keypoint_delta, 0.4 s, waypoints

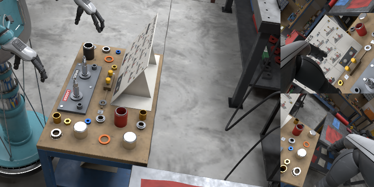R -331 799 878, 0 100 0, 92 0 -38, 96, tips 15 -12 123, 21 106 124, 4 106 125. L -167 836 1244, 0 100 0, -92 0 38, 96, tips 15 12 123, 21 -106 124, 4 -106 125. Base. Camera 1123, 6 71 71, 100 -8 0

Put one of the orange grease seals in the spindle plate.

R499589500501500500501500500 L500501500500499500500499500
